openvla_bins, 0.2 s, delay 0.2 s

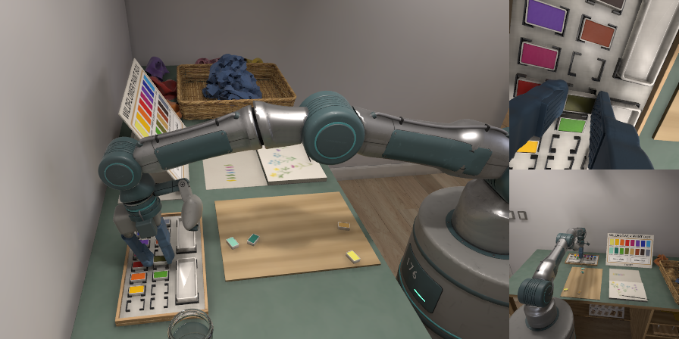R -193 188 852, 18 80 57, 97 -24 2, 28. Base. Camera 671, 4 -83 -55

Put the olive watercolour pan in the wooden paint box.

128 129 129 128 128 128 72 128 128 128
